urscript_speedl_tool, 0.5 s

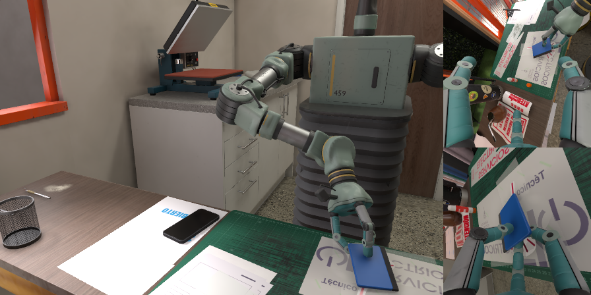R 289 430 581, 8 68 -73, -8 73 67, 9, tips 0 -16 145, 7 8 144, -8 8 143. L 490 183 516, -68 68 -28, -24 15 96, 142, tips 0 82 147, 71 -41 147, -71 -41 147. Camera 460, -1 32 95, 100 2 0

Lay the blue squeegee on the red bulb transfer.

speedl(in_tool([-0.001, 0.006, -0.012, -0.21, -0.01, 0.01]), a=5) # right
rq_move(186) # right
set_thumb([0.000, -0.022, 0.003]) # right
set_index([0.033, 0.014, 0.007]) # right
set_middle([-0.030, 0.013, 0.006]) # right
speedl(in_tool([0.000, 0.000, 0.000, 0.00, 0.00, 0.00]), a=5) # left
rq_move(0) # left
set_thumb([0.000, 0.000, 0.000]) # left
set_index([0.000, 0.000, 0.000]) # left
set_middle([0.000, 0.000, 0.000]) # left
